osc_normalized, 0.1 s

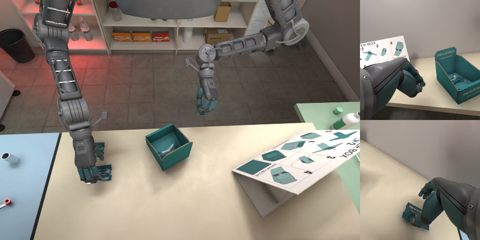R 439 -270 59, 17 12 -98, 98 3 18, 64, tips 15 7 124, 21 86 126, 4 86 126, -13 87 122. L 249 114 114, 40 -30 -87, -88 -39 -27, 0, tips 11 -44 121, 21 -49 125, 3 -51 126, -13 -51 121. Camera 660 -44 745, -51 10 -86, 9 99 7

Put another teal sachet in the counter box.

[0.005, -0.016, -0.015, 0.002, 0.021, -0.005, -0.34, 0.000, 0.000, 0.000, 0.000, 0.000, 0.000, 0.000, 0.000, 0.000, 0.000, 0.000, 0.000, 0.000, 0.000, 0.000, 0.000, 0.000, 0.000, 1.00, 0.000, 0.000, 0.000, 0.000, 0.000, 0.000, 0.000, 0.000, 0.000, 0.000, 0.000, 0.000]
